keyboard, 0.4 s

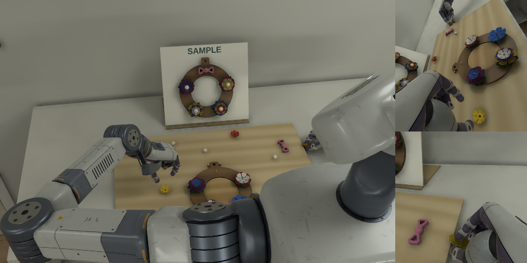R 400 987 926, -63 77 -11, -9 6 99, 4, tips 15 31 125, 16 57 126, 7 43 75, -10 40 66, -21 39 60. L -69 924 731, 0 100 0, -86 0 -51, 21, tips 15 -22 125, 15 -72 125, 7 -43 74, -10 -40 66, -22 -39 60. Base. Camera 1006, 2 71 70, 100 -3 0

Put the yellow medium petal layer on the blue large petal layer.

R> x4 thumb 0 5 -1 index 0 -1 -1 middle 0 0 -1 ring -1 0 -1
